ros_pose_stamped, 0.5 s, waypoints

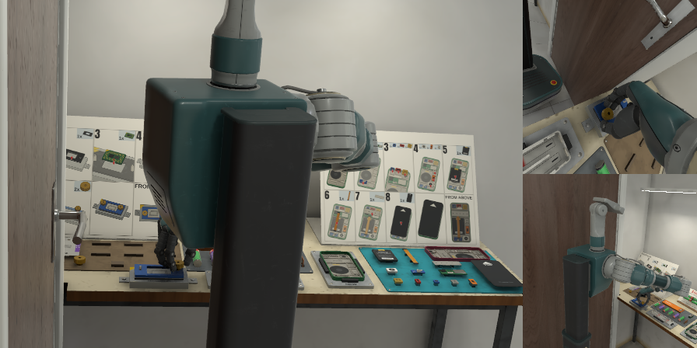R 491 -80 43, -1 3 -100, -35 94 3, 28, tips 15 25 124, 24 68 126, 6 69 125, -10 41 66, -22 40 58. Base. Camera -1098 444 768, 88 -39 -29, -38 -92 9
pose: {position: {x: 0.4908, y: -0.0801, z: 0.0432}, orientation: {x: 0.178, y: -0.984, z: -0.015, w: 0.004}}
gripper: {position: 0.0282}
thumb: {thumb_x: 0.0145, thumb_y: 0.0252, thumb_z: 0.1242}
index: {index_x: 0.0243, index_y: 0.0680, index_z: 0.1256}
middle: {middle_x: 0.0062, middle_y: 0.0688, middle_z: 0.1249}
ring: {ring_x: -0.0100, ring_y: 0.0406, ring_z: 0.0658}
little: {little_x: -0.0215, little_y: 0.0402, little_z: 0.0585}
base: {forward: 0.0000, left: 0.0000, turn_left: 0.000}

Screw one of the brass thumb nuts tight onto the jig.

pose: {position: {x: 0.4917, y: -0.0788, z: 0.0432}, orientation: {x: 0.673, y: -0.739, z: -0.013, w: 0.014}}
thumb: {thumb_x: 0.0147, thumb_y: 0.0252, thumb_z: 0.1243}
ring: {ring_x: -0.0100, ring_y: 0.0406, ring_z: 0.0660}
little: {little_x: -0.0210, little_y: 0.0392, little_z: 0.0592}
base: {forward: -0.0001, left: 0.0001, turn_left: 0.000}
